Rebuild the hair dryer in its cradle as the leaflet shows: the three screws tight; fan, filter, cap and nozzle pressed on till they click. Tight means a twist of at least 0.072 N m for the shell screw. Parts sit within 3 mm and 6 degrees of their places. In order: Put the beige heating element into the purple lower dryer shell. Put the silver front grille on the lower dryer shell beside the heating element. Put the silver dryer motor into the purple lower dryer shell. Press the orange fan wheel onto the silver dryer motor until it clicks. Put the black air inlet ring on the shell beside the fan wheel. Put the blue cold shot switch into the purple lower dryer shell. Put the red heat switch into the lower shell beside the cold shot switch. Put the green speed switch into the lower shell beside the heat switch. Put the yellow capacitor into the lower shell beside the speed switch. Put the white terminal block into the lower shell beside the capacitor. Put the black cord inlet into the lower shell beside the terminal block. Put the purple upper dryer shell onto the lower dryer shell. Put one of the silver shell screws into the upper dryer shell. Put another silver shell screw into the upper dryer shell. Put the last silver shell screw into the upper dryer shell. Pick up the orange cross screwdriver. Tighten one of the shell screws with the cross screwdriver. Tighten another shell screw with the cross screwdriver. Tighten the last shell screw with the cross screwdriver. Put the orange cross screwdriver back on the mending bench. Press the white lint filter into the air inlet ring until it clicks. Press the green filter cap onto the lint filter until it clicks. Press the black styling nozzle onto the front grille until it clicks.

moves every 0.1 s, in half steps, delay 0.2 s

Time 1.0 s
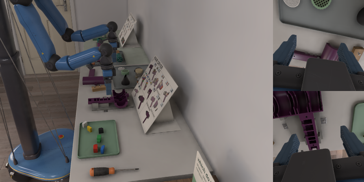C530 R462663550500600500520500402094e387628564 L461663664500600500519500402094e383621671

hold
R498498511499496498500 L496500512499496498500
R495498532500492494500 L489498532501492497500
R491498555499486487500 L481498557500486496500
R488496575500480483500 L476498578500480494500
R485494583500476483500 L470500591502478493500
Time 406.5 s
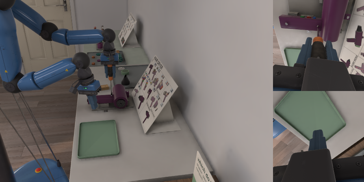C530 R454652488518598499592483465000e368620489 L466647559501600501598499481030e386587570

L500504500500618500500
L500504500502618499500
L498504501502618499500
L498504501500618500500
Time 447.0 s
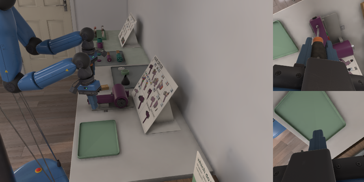C530 R454652488518598499592483465000e368620489 L438645556498600501539499592030e363607570

hold
hold
hold
hold
hold
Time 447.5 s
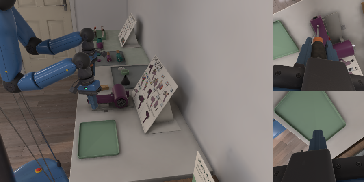C530 R454652488518598499592483465000e368620489 L438645556498600501539499592030e363607570

hold
hold
hold
hold
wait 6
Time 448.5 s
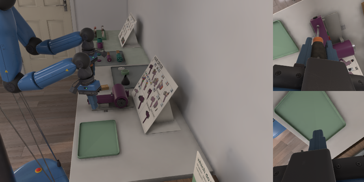C530 R454652488518598499592483465000e368620489 L438645556498600501539499592030e363607570

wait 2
L500502500
L500504500
L498506501
L498508501499508498500
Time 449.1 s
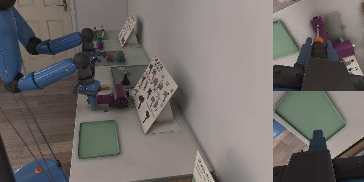C530 R454652488518598499592483465000e368620489 L439646556498600501539499592030e363607570

L500506500499550498500
L500502500500592500500
L500502500500612500500
L501502502500616500500
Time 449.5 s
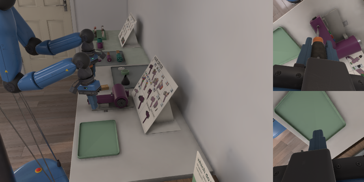C530 R454652488518598499592483465000e368620489 L438647555499600501569499572030e363607570

L501502502500616500500
L501502502500614500500
L500502500502614499500
L500500500501616497500
